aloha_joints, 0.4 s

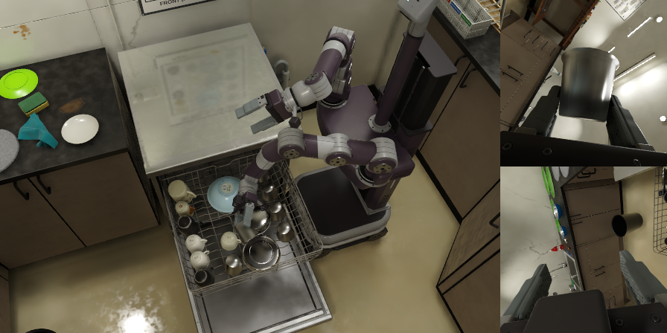R joints -50 27 -18 74 124 -63 -27, 514 95 1203, 89 -8 -44, -45 0 -90, 94. L joints -20 80 -14 91 82 -94 -85, 585 234 795, 43 90 13, -48 10 87, 60. Torso joints 517. Base. Camera 753 857 2241, -16 -50 -85, -95 31 0
[-0.346, 1.389, -0.242, 1.583, 1.431, -1.649, -1.483, 0.63, -0.874, 0.467, -0.319, 1.293, 2.172, -1.103, -0.464, 1.00, 0.517, 0.000, 0.000, 0.000]

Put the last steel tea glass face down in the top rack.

[-0.348, 1.354, -0.223, 1.617, 1.687, -1.620, -1.255, 0.53, -0.874, 0.467, -0.318, 1.293, 2.172, -1.103, -0.464, 1.00, 0.517, 0.000, 0.000, 0.000]
